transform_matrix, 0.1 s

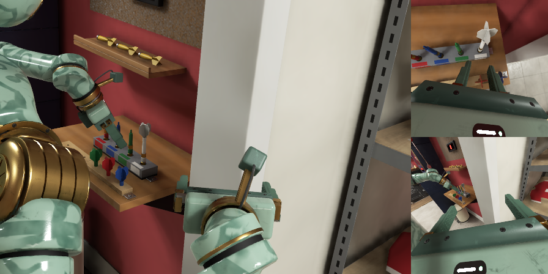R 367 -302 264, 63 76 -17, 77 -64 0, 110. L 507 228 103, 53 -18 -83, -32 -95 0, 38. Base. Camera -90 -760 616, 61 69 -39, 77 -63 9
right matrix: 0.105 0.766 0.634 0.367 0.129 -0.643 0.755 -0.302 0.986 0.003 -0.166 0.264; gripper: 0.110
left matrix: 0.789 -0.318 0.526 0.507 -0.266 -0.948 -0.175 0.228 0.554 -0.002 -0.832 0.103; gripper: 0.038
base: 0.000 0.000 0.000

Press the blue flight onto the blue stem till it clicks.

right matrix: 0.104 0.766 0.634 0.367 0.129 -0.643 0.755 -0.302 0.986 0.003 -0.166 0.264
left matrix: 0.739 -0.470 0.483 0.491 -0.394 -0.883 -0.257 0.196 0.547 0.000 -0.837 0.100
